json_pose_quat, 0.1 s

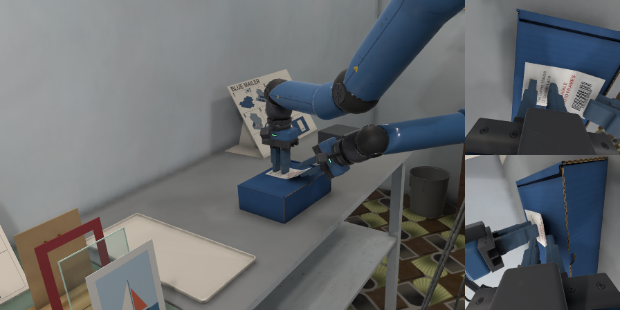R 499 -20 101, 87 -3 -50, -50 2 -87, 14. L 578 -23 88, 0 0 -100, -100 4 0, 20. Base. Camera -58 918 535, 62 -71 -33, -77 -63 -8
{"right": {"position": [0.499, -0.020, 0.101], "rotation": [0.347, -0.601, 0.624, -0.360], "gripper": 0.014}, "left": {"position": [0.578, -0.023, 0.088], "rotation": [0.002, -0.693, 0.721, 0.000], "gripper": 0.020}, "base": [0.000, 0.000, 0.000]}

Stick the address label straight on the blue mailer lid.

{"right": {"position": [0.489, -0.021, 0.102], "rotation": [0.346, -0.601, 0.624, -0.359]}, "left": {"position": [0.577, -0.023, 0.080], "rotation": [0.001, -0.694, 0.720, 0.002]}}
